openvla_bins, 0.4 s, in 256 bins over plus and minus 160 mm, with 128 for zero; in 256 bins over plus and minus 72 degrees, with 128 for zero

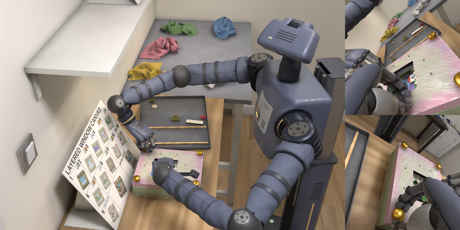R -111 133 1666, 1 81 58, 91 23 -34, 19, tips 15 29 124, 24 63 126, 7 64 125, -10 40 64, -21 39 59. L -16 234 1521, 0 63 78, 3 78 -63, 2, tips 15 -39 124, 23 -57 126, 6 -56 126, -10 -40 67, -22 -39 60. Base. Camera 1165, -2 -81 -59

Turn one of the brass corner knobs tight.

128 129 128 129 162 152 9 128 130 128 128 127 128 127 126 127 128 128 126 128 129 126 128 128 128 128 128 128 60 127 128 128 128 128 128 128 128 128 128 128 128 128 128 128 128 128 128
